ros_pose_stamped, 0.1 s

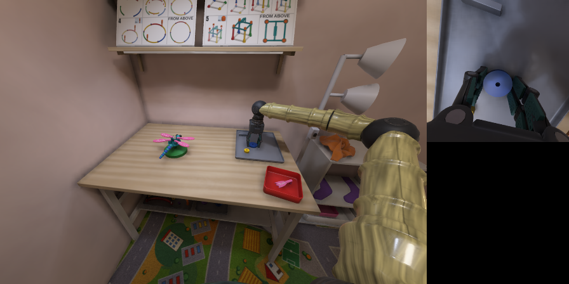R 773 -521 23, -1 0 -100, -45 -89 0, 53. Base. Head -19 33. Camera 134 -30 532, 79 -27 -55, -32 -95 0
pose: {position: {x: 0.7731, y: -0.5207, z: 0.0231}, orientation: {x: -0.973, y: 0.231, z: 0.004, w: 0.001}}
gripper: {position: 0.0532}
base: {forward: 0.0000, left: 0.0000, turn_left: 0.000}
head: {pan: -0.331, tilt: 0.580}

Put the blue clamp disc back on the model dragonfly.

pose: {position: {x: 0.7731, y: -0.5192, z: 0.0323}, orientation: {x: -0.973, y: 0.231, z: 0.003, w: 0.001}}
gripper: {position: 0.0436}
base: {forward: -0.0001, left: 0.0000, turn_left: 0.000}
head: {pan: -0.328, tilt: 0.580}
